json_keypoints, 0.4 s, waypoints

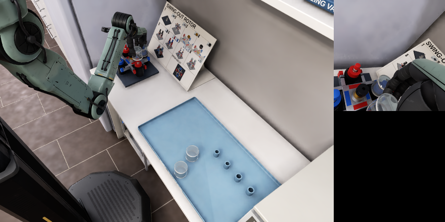R 544 327 185, 1 1 -100, 80 60 1, 43, tips 20 25 148, 31 87 150, 8 87 149, -13 52 67. Base. Camera 91 -565 949, 36 51 -79, 81 -59 -2
{"arm": {"points": [542.6, 325.6, 305.5, 518.8, 307.8, 185.1, 568.9, 345.4, 185.9], "thumb": [19.7, 25.0, 148.3], "index": [31.4, 86.7, 149.9], "middle": [8.1, 86.8, 149.5], "ring": [-13.4, 51.6, 67.3]}, "base": [0.0, 0.0, 0.000]}

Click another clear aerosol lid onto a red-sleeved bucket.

{"arm": {"points": [541.9, 325.1, 299.3, 524.6, 312.8, 178.8, 563.0, 341.5, 179.9], "thumb": [21.5, 48.4, 142.8], "index": [29.6, 73.3, 146.9], "middle": [7.8, 74.6, 145.6], "ring": [-13.4, 51.6, 67.2]}, "base": [-0.1, 0.0, 0.000]}
